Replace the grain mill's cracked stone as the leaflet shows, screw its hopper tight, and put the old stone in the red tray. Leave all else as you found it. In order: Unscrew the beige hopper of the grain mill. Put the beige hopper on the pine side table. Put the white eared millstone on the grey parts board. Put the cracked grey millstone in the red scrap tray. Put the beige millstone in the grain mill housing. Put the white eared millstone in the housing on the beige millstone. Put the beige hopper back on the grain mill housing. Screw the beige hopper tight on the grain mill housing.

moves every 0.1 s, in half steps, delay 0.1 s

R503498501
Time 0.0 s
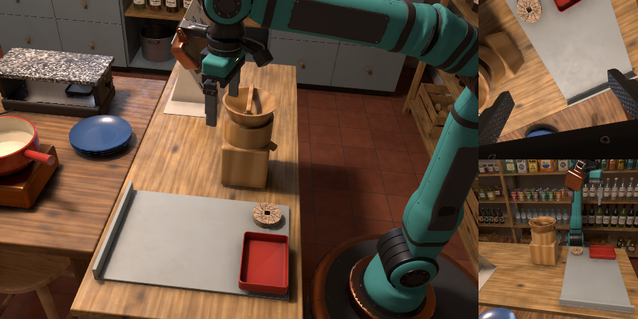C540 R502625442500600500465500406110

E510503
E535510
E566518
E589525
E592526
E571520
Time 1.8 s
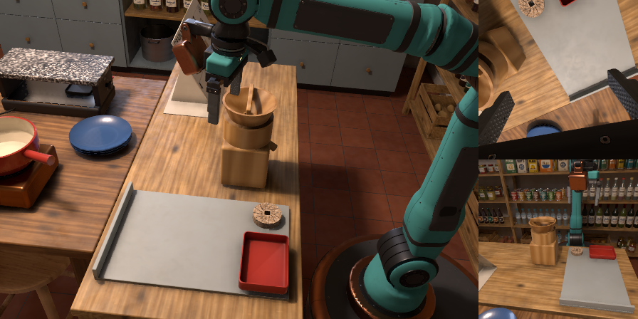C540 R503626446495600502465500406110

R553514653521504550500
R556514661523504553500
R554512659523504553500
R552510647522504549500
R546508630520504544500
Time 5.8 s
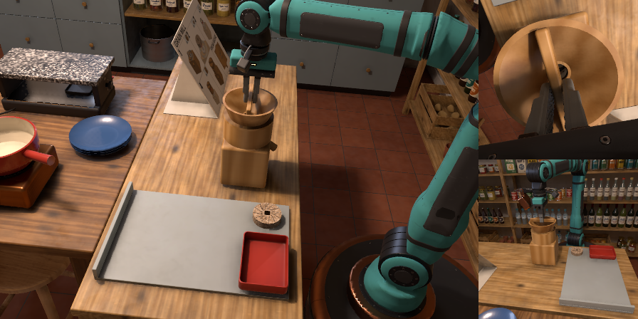C540 R519653495500600500400500509012

R504498500500488500500
R504498500500470500500
R504498500500438500500
R504496500500402500500
R504496498500374500500
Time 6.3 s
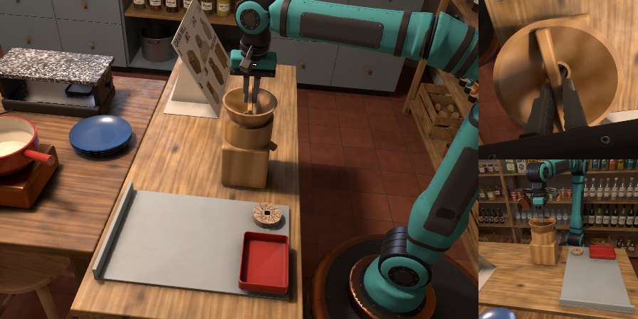C540 R519653495500600500400500497012

R504496499500360500500
R504496499500356500500
R503496499500356500500
R504496498500356500500
R504496499500356500500
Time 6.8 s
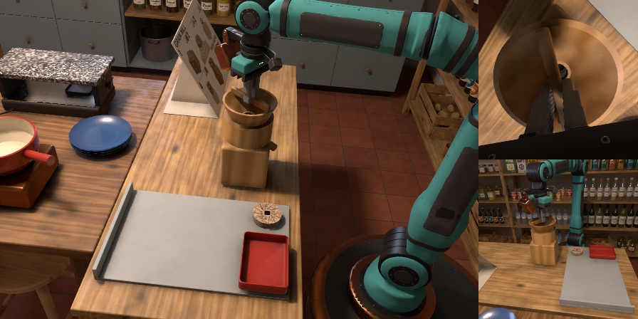C540 R519652495500600500440500420012

R504496498500354500500
R504496499500354500500
R504496500500354500500
R504496499500356500500
R504496499500356500500
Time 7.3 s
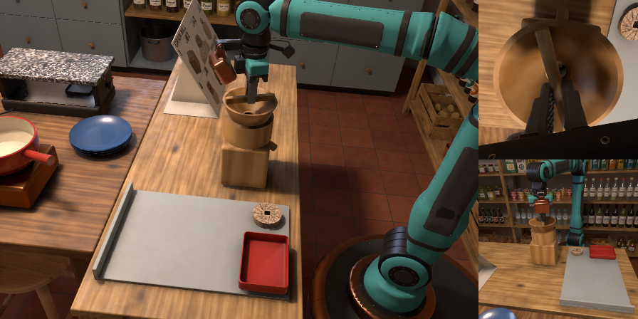C540 R519652495500600500533500406012

R504496498500356500500
R504496498500356500500
R504496499500356500500
R504496498500354500500
R504496499500354500500
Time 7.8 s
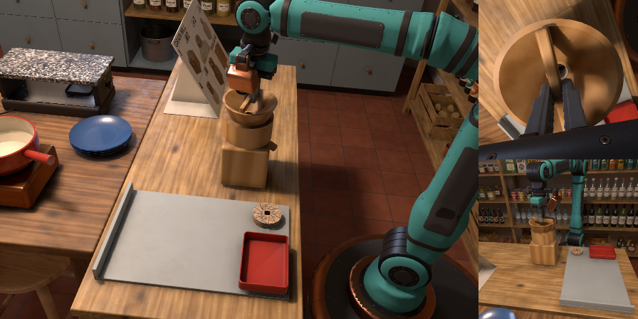C540 R519652495500600500597500475012

R504496498500356500500
R504496499500360498500
R504496499501378498500
R504496498500404500500
R504496498500436500500
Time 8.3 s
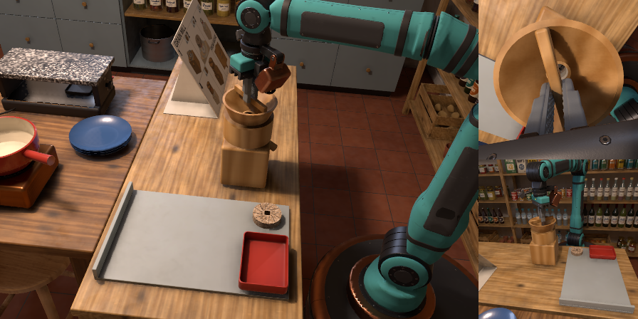C540 R519652495500600500576500565012

hold
hold
hold
hold
hold
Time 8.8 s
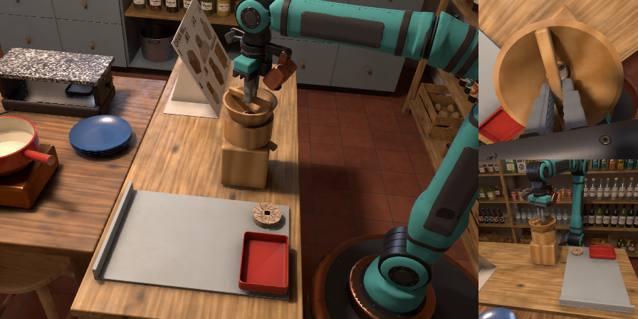C540 R519652495500600500556500583012

R502498499
hold
hold
hold
R502498499500500500530
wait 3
R502492499500504500500
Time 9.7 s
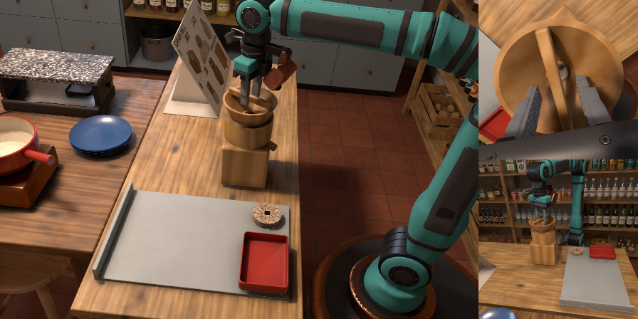C540 R519652495500600500556500583042

R504476499500512500500
R504462499500534500500
R504458499500574500500
R503466500500610500500
R501478499500634500500
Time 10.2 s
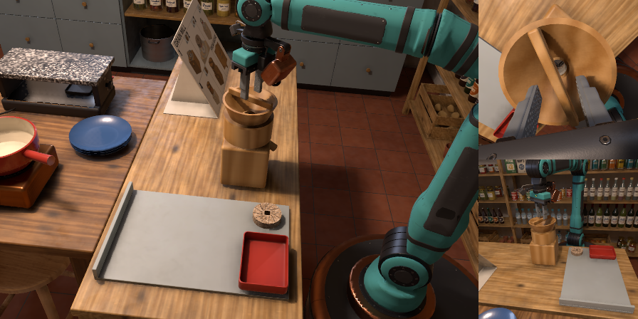C540 R520647495500600500573500569042

R501490498500644500500
R503496499500648500500
R502498499500648500500
R502498500500648500500
R502498500500648500500
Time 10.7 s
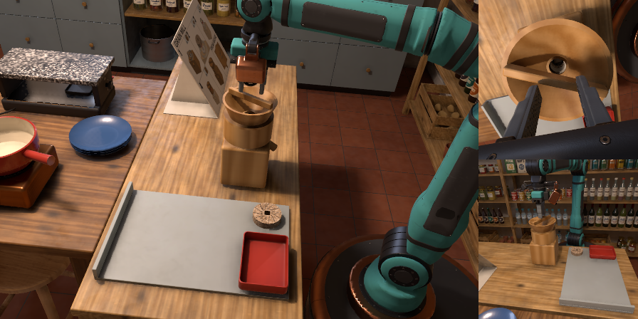C540 R519645495500600500599500488042

R502498499500648500500
R502498499500648500500
R501498499501646501500
R501498498502646501500
R503498499502646501500
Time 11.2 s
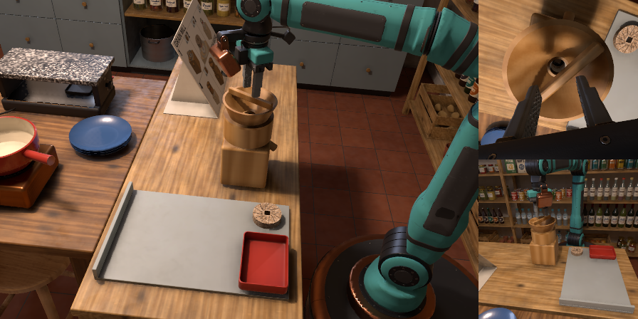C540 R519645495500600500534500406042

R502496499500648500500
R502498498500648500500
R502498500500648500500
R502498499500648500500
R502498499501648502500
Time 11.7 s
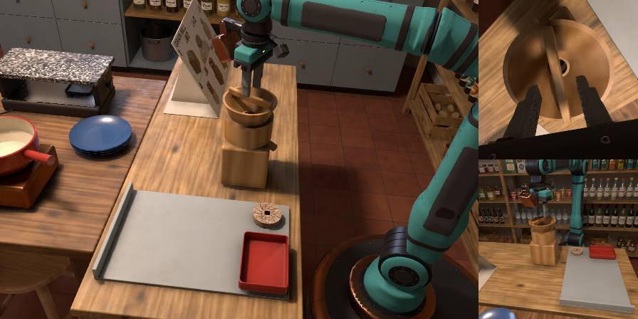C540 R519645495500600500447500415042

R501498499501648501500
R503498499500646500500
R503498499500646500500
R502498500500648500500
R502498498500648500500
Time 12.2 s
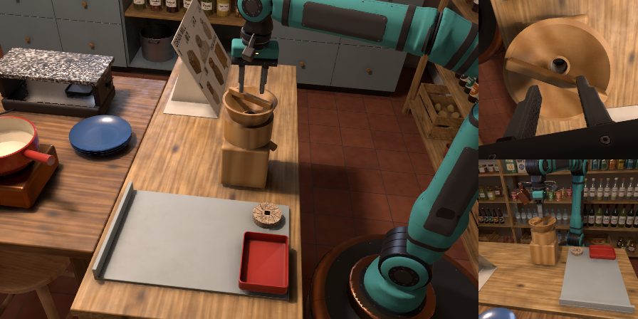C540 R520645495500600500400500509042

R502498500500648500500
R502498499499648498500
R502498499499648498500
R501500499499646499500
R501510498500638500500
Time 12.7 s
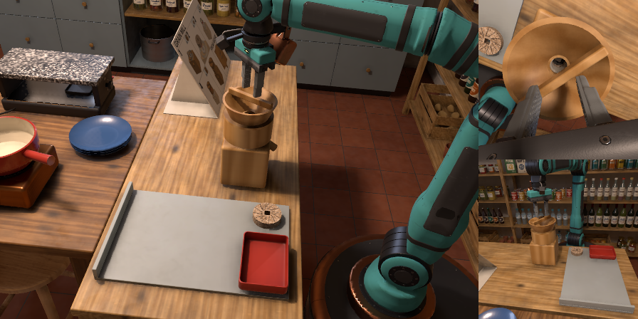C540 R520645495500600500455500589042

R503522499500622500500
R502532500500586500500
R502534500500550500500
R502524500500522500500
hold
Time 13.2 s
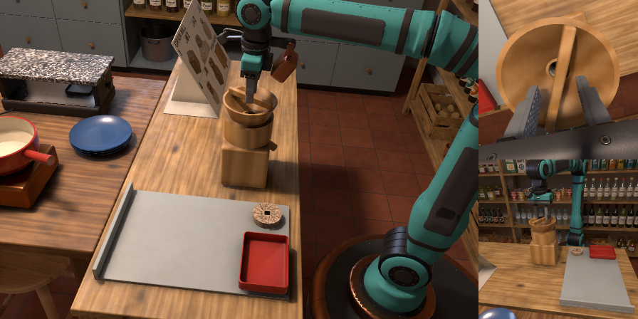C540 R520650495500600500520500598042

hold
hold
R502498500500500500460
R502498500500500500460
R502498500500500500462
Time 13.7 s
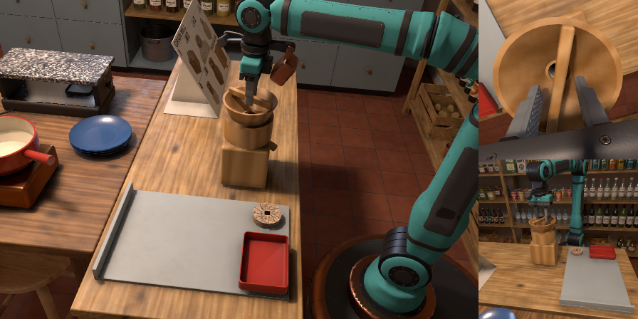C540 R520652495500600500522500598027

hold
hold
R502498500500486500500
R502498500500466500500
R502498500500432500500
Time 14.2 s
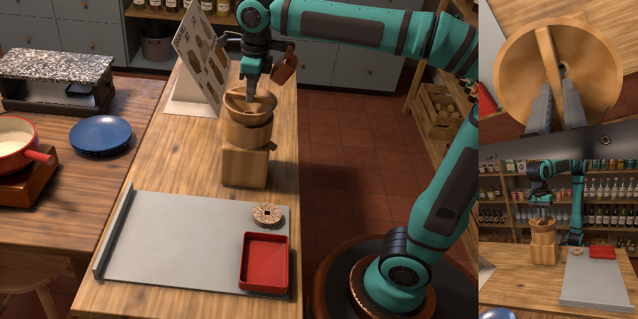C540 R519652495500600500519500598012

R502498500500398500500
R502498500500372500500
R502498498500360500500
R502498499500356500500
R503498499500354500500
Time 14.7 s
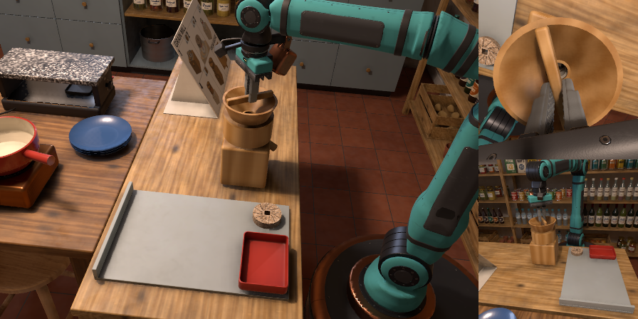C540 R519651495500600500448500585012

R502498497500354500500
R503498497500354500500
R502498496500354500500
R503498497500354500500
R504498498500352500500
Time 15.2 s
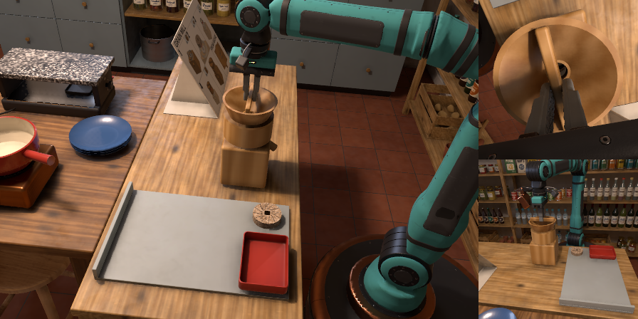C540 R519651496500600500400500503012

R504498496500352500500
R505498497500352500500
R504498497500354500500
R505498497500354500500
R506498498500354500500
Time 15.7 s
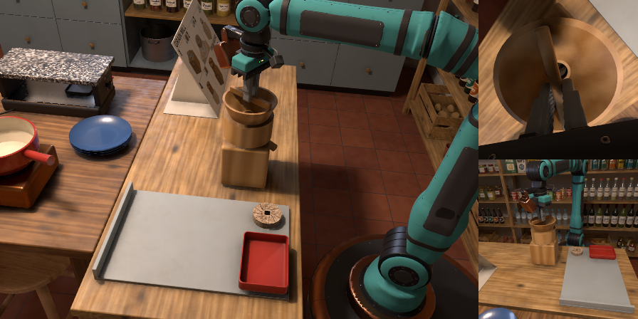C540 R519651495500600500444500417012

R505498497500354500500
R506498498500354500500
R506498497500354500500
R506498499500354500500
R506498500500354500500
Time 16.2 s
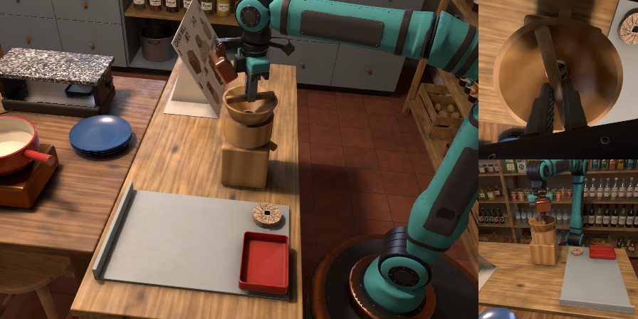C540 R519651495500600500540500408012

R505498498500354500500
R506498500500354500500
R506498501500352500500
R504498500500352500500
R504498501500354500500
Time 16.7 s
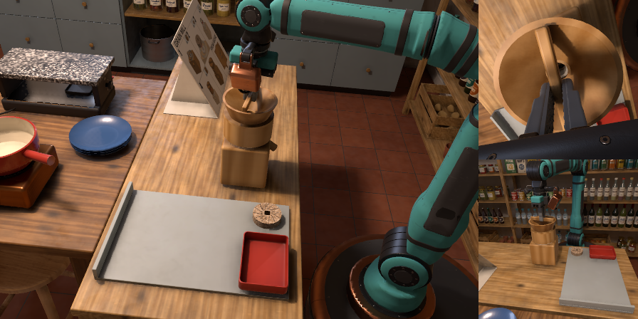C540 R519651495499600500599501485012

R504498500500356498500
R504498501500360498500
R504498501501378498500
R504498500500404500500
R503498500500438500500
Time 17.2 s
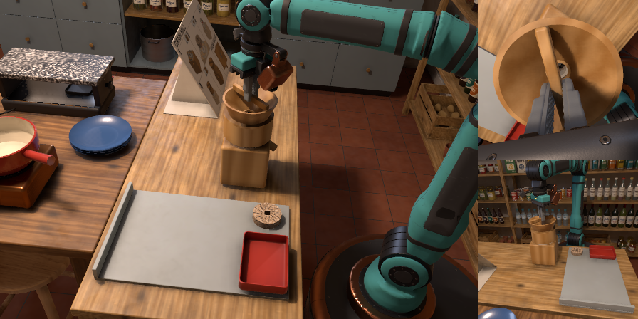C540 R519651495500600499571500571012

R503498500
hold
hold
hold
R503498501500500500522
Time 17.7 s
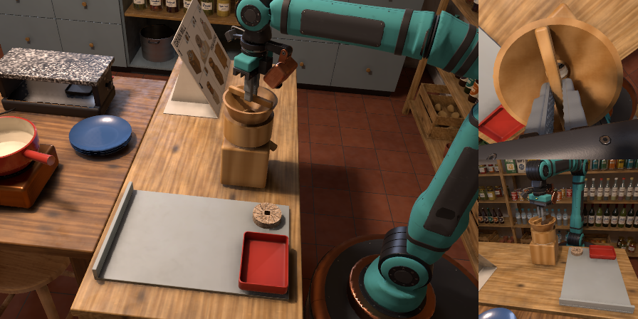C540 R519651495500600499555500583012

hold
hold
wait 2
R502486499500506500500
R502470499500518500500
R502460499500548500500
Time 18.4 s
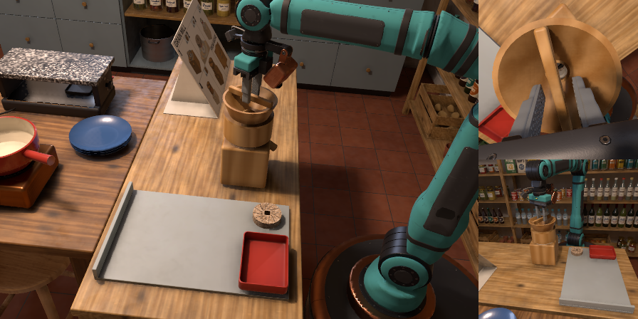C540 R520650495500600499556500583034

R502462499500588500500
R502470499500622500500
R501482499500642500500
R503492499500650500500
R503496499500652500500
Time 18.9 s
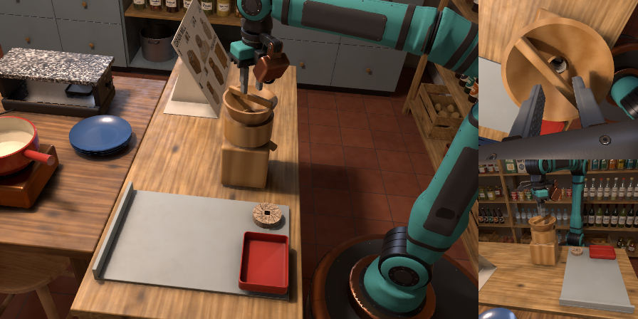C540 R519644495500600500592500540034

R502498498500654500500
R502498500500654500500
R502498500500654500500
R502498499500652500500
R502498499500652500500
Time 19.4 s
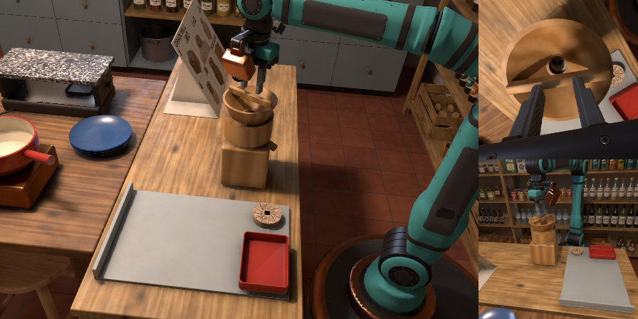C540 R520644495500600500580500441034

R501498499500652500500
R503500499500652500500
R503510499502646501500
R502522498502634500500
R502532498502602500500
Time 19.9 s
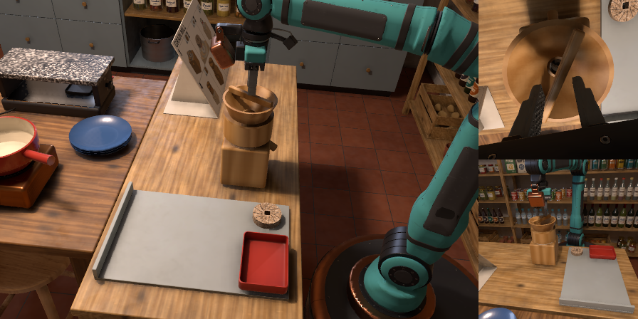C540 R520645495500600499490499400034

R502536499500568500500
R502526499
hold
R502504499500504500500
hold
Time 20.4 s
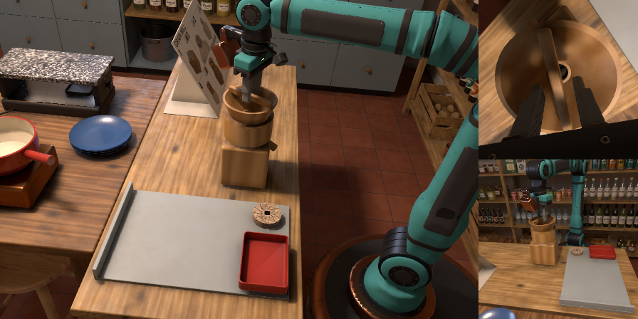C540 R520650495500600500445500416034

hold
hold
R502498499500500500466
hold
hold
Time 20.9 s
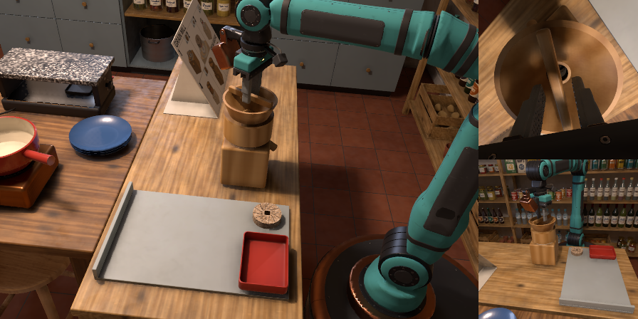C540 R519651495500600500445500417021

hold
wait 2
R503498501500488500500
R503498501500470500500
R503498501500438500500
R502496499500406500500
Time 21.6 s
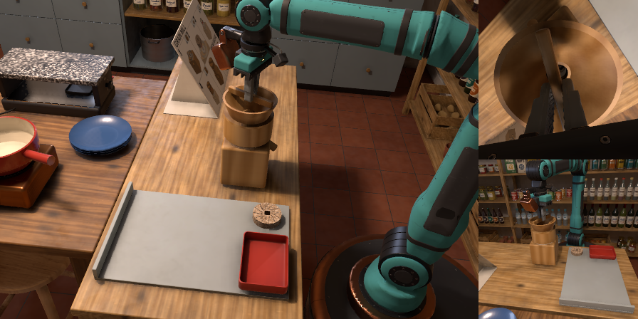C540 R519651495500600500449500414012

R502496499500380500500
R502496499501366502500
R502496500500360502500
R502496498500360502500
R502496499500358500500
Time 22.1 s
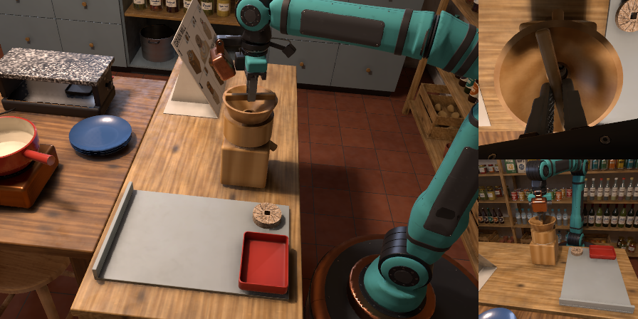C540 R519651495500600500523500403012

R503498499500358500500
R502498497500360500500
R503498497500364500500
R503494498500382500500
R503490497500412500500
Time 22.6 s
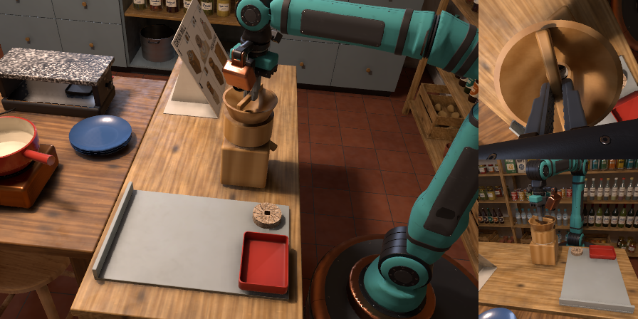C540 R519650495500600500589500454012

R503488497500444500500
hold
hold
hold
hold
